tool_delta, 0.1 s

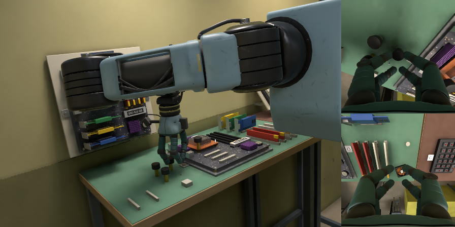R 405 224 1026, 0 100 0, 82 0 57, 16, tips 19 -16 131, 19 16 131, -19 16 131, -19 -17 131. L -21 309 769, 0 100 0, 42 0 91, 19, tips 19 18 130, 19 -18 130, -19 -10 128, -19 9 128. Base. Camera 350, -2 22 98, 99 11 0

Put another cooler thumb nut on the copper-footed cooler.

R500500500t500500500i500501500m500500500r500501500 L500500499500500500484t500486494i500522491m500514493r500486493 B500500500
